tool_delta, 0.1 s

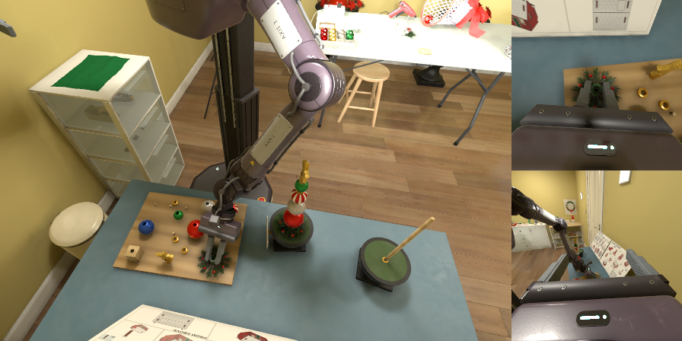R -531 213 491, 86 7 -51, -50 -10 -86, 110. L -119 728 265, -23 73 -64, -94 0 33, 21. Base. Camera 765, 1 78 63, 100 -1 0

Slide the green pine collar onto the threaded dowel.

R500500500500500500500 L513500486500500500498 B500500500
